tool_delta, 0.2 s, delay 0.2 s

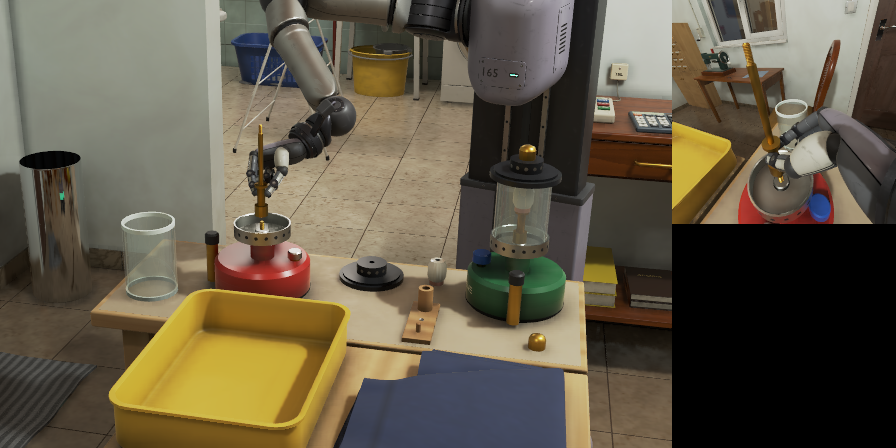R -114 545 1507, -14 58 -81, -99 -1 17, 2, tips 12 28 104, 13 48 105, 5 38 53, -8 36 47. Base. Camera 720, 1 37 93, 100 -2 0

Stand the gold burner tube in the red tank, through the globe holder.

R495502503499500500498t502516494i503484494m500500500r500500500 B500500500
